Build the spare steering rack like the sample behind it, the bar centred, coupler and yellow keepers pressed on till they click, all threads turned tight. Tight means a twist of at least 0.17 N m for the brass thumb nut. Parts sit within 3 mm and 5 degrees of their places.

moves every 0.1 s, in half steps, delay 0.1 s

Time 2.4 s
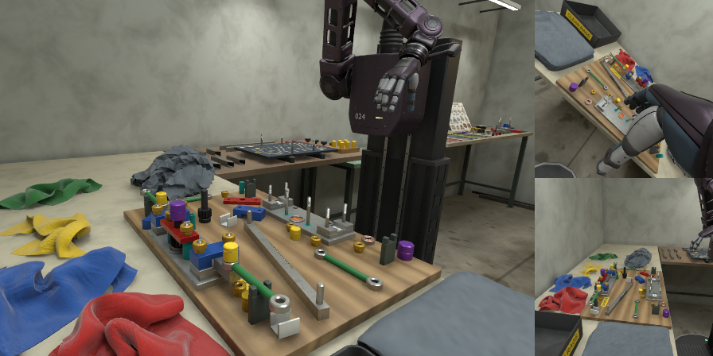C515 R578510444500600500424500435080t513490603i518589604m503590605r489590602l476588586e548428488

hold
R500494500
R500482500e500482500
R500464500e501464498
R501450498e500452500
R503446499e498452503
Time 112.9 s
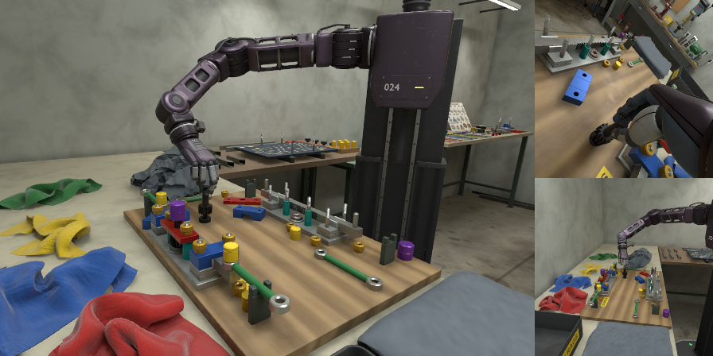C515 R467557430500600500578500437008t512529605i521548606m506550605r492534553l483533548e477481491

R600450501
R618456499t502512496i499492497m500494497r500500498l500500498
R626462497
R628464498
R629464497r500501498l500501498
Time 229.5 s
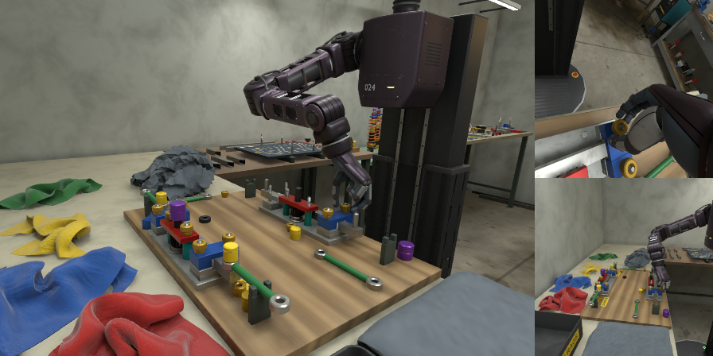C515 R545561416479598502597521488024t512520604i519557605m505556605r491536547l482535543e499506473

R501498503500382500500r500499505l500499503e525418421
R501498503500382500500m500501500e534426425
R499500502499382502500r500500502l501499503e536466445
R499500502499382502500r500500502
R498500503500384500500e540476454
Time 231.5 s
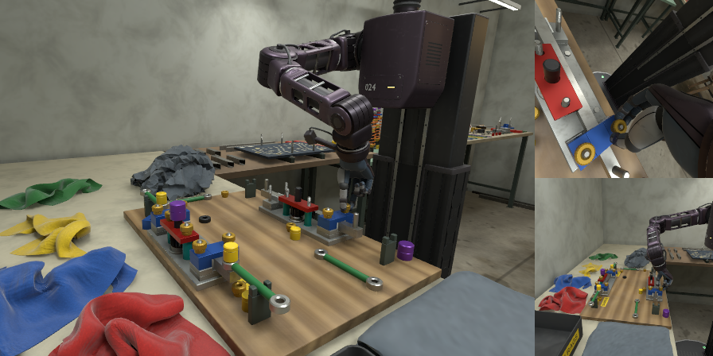C515 R544561416486598484564521573016t511524604i520552605m505553605r492534555l482533550e505491456

R504500498500616500500t503515496i499492498m500494498e462498543
R504500498500614500500r500500498l501500498
R502500497500614500500t504515495r500500498
R500500496500614500500i498492497r500500498l500500498
R500500496498616499500
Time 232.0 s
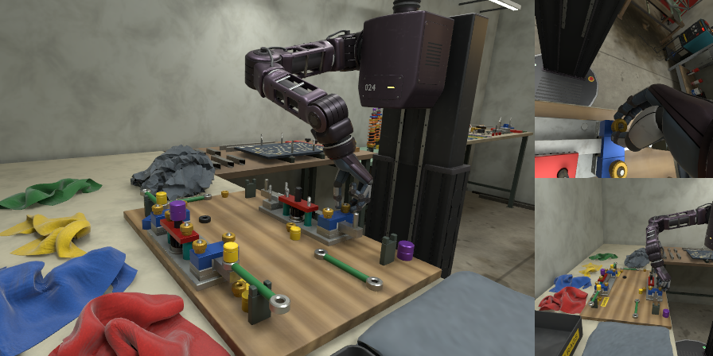C515 R545561416478598500598522497014t511525604i521552606m505553605r492534551l483533547e498490464

R501500498498600499500m500494497r500500498l500500498e480498532
R501498498499572497500e488514528
R507498497499546497500e498566538
R507498497500536500500t504514496r500501498l500501499e520634559
R504498498500536500500e550672568
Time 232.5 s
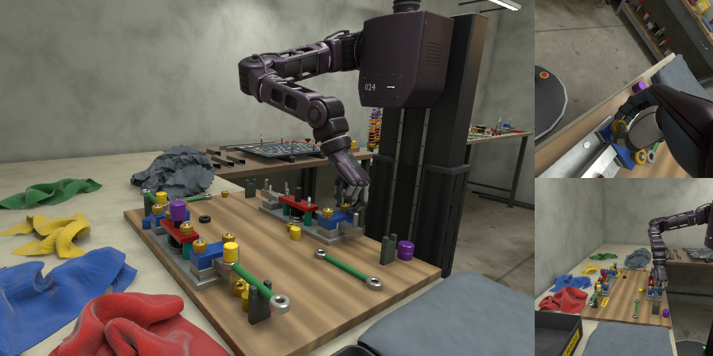C515 R545561416484598512576520438015t512524604i520551605m506552604r492534549l482533544e494493473

R501498498502538501500e576666560
R500500500501534503500t504517495i498493498m499496499r500501499l500501499e576622540
R499500502501522503500
hold
hold
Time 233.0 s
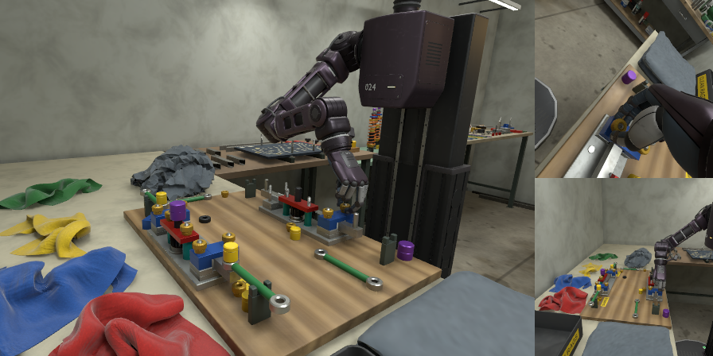C515 R544561416487598516557520421015t513525604i520553606m505553605r492535547l482535543e507525485

R501500498500494500500t502513496r499501500
R503500499500484500500t501506499i499496499m500498499e489486491
R504500500502448501500t500499500i500501500m500501500r500499500e463446473
R506498501502410501500t500498500i500503500m500503500r501499500e446404450
R505498503502390501500t500496500i500505500m500505500e453386436
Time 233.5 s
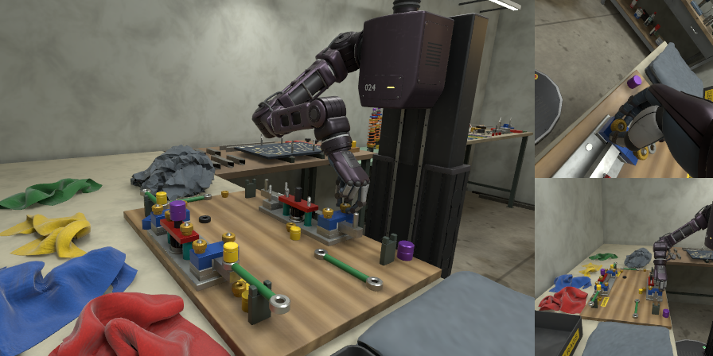C515 R545561416484598513574521436017t513524605i520554606m504553605r492535547l482535543e504522483

R502498504500384500500e476398432
R502500504501384498500m500502500e498416431
R502500504503382499500i500502500r500499502l500499502e513420426
R501500503502384501500t499500500i500501500r499499505l500499504e525418421
R501498503500382500500m501501501e533428427
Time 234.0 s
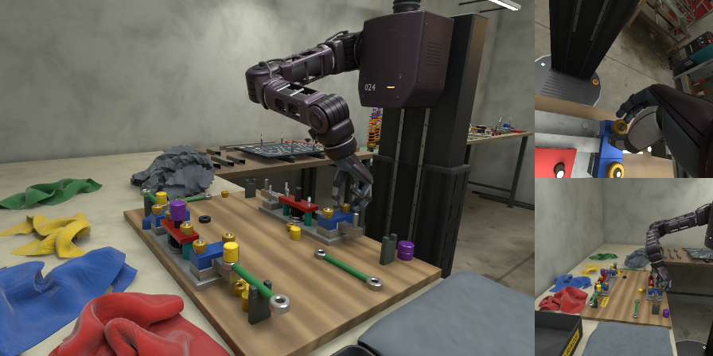C515 R545561416480598494594521526025t513520605i520559606m504557605r492534548l482534544e499498466

R498498503500384500500i500499500e535468446
R500498504500384500500r500500502l500500501
R498500503500384500500l500500501e540476454
R499500502500390500500r500500502l500500501e541454452
R500500500502428501500l500500501
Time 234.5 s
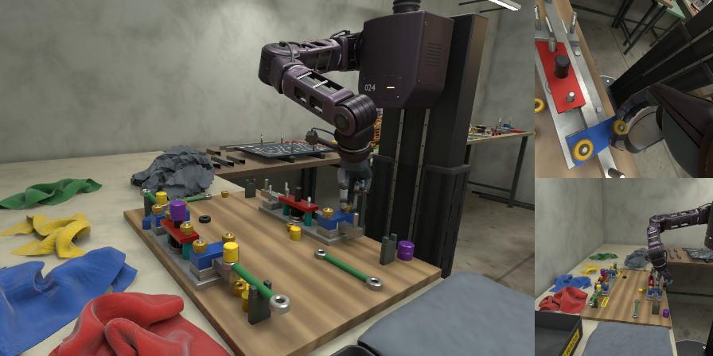C515 R544561417494598480530521593025t512520605i520558606m505558606r492534553l482533547e508488453

R503498499500468500500r500500502l500500501
R500498500499494502500l500500501
hold
Rl501499502
R503500499500502500500t500506500i500493500m500494500
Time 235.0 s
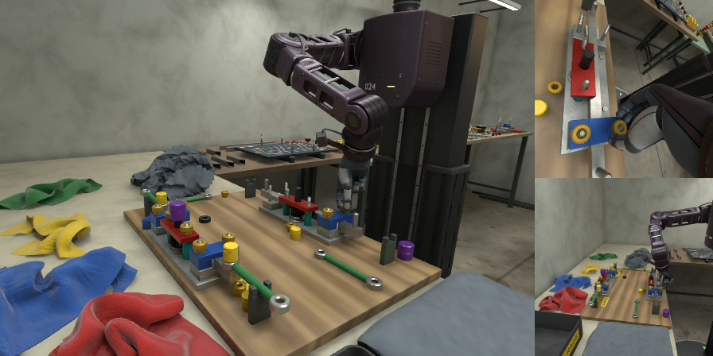C515 R544561416498598479508521597025t512520605i520558606m505558606r492534555l481533549e511483449

R503500499500504500500
R503500499500508500500t500506499i500492499m500494499
R502500501500514500500t500502499i500497499m500498499
R504500500500538500500t501508498i499495498m500496498l500500499e486518515
R506500499498574499500t501514496i499493498m499494498r500500498l500500498e473542533
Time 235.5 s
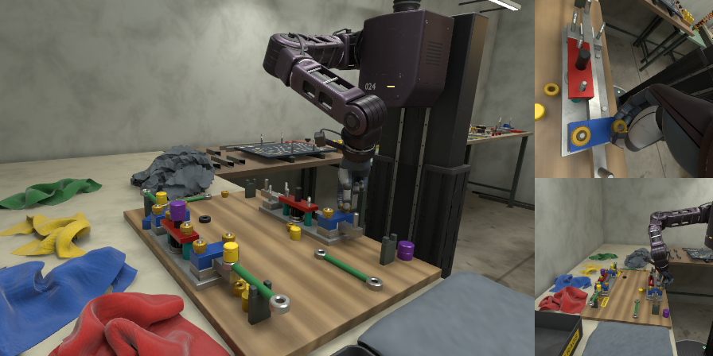C515 R544561416496598479515521597018t512523605i520552606m506554606r492534555l482532550e511484449

R506500499498602499500t502518495i498491497m499492497l501500498e465552546
R504500500500614500500r500500497l501500498e463528545
R506500499500616500500l501500498
R504500498500616500500t503512497i499494498m500496499r500500498
R504500498500616500500t503513496i499493498m500496498r500500498l500500498
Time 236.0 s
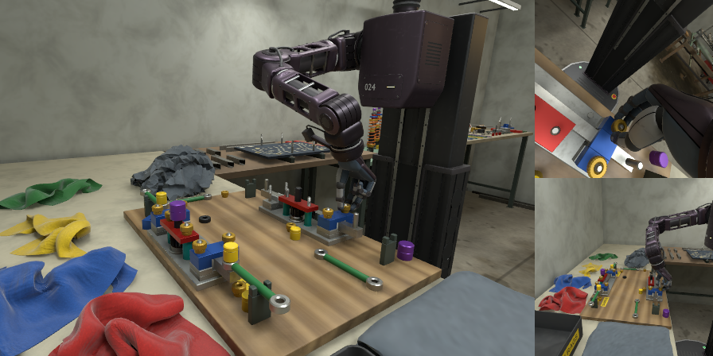C515 R545561416480598491588522542015t512524605i520551605m505552605r492534552l483533547e501491460

R502500497500616500500t503512496i499494498r500500498l500500498
R502500497500616500500t503513496i499493498r500500498
R500500496500616500500t503514496i498492498m500494498r500500498l500501498
R502500497498598499500t503516495i498491497m500493498r500500498
R501500498498568499500r500501498e489516526
